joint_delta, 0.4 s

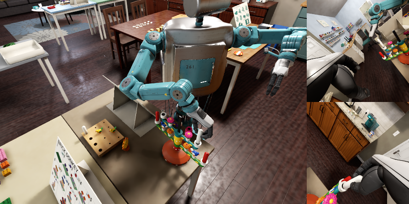R joints 68 30 -53 98 63 -77 5, 529 -84 1041, 0 -1 -100, 65 76 -1, 13, tips 15 32 124, 21 59 125, 4 60 125. L joints 53 88 -34 137 85 -50 19, 402 252 1145, 21 -15 -97, -79 56 -26, 59, tips 15 -10 125, 22 -84 126, 4 -84 126. Torso joints 352. Base. Camera 959 -301 1628, -74 4 -67, 8 100 -3

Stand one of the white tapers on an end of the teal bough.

R489501496499493509497487t500507498i500495498m501497498 L500500500500500500500501t500500500i500500500m500500500 B500500500
